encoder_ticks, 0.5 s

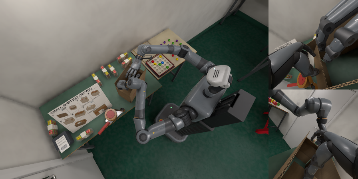R joints 81 30 -50 75 124 -64 -48, 567 147 1044, -9 42 -90, -19 88 43, 96, tips 16 -37 106, 32 130 106, 6 131 108, -21 131 104. L joints 43 76 -26 124 57 -93 66, 569 287 1024, 1 1 -100, -95 -31 -1, 29, tips 14 -15 124, 26 -77 125, 6 -44 75, -13 -40 67. Torso joints 563. Base. Camera 208 538 1968, 27 -29 -92, -76 -65 -2
2968,2388,1479,2898,3456,1318,1501,96,16,-37,106,32,130,106,6,131,108,-21,131,104,2538,2910,1751,3456,2701,994,2803,29,14,-15,124,26,-77,125,6,-44,75,-13,-40,67,563,0,0,2048

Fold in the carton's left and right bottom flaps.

3017,2345,1387,2886,3374,1313,1556,96,17,-36,106,32,129,106,6,132,108,-20,131,104,2526,2882,1710,3461,2649,1010,2832,27,21,-17,124,26,-77,125,6,-44,75,-13,-40,67,563,0,0,2048
